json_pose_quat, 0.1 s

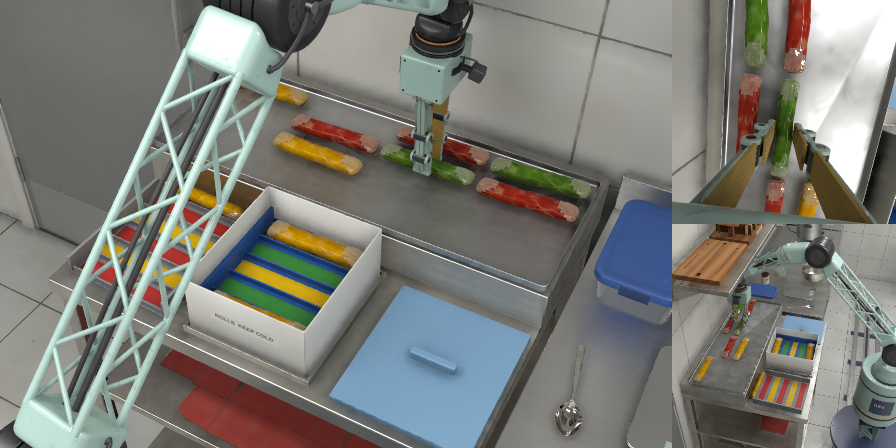R -68 -889 123, 0 0 -100, 2 100 0, 34. Base. Camera -560 349 1209, 35 -63 -69, -88 -48 0
{"arm": {"position": [-0.068, -0.889, 0.123], "rotation": [0.001, -0.008, -1.000, 0.001], "gripper": 0.034}, "base": [0.000, 0.000, 0.000]}

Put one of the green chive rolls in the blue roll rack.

{"arm": {"position": [-0.068, -0.889, 0.140], "gripper": 0.033}}
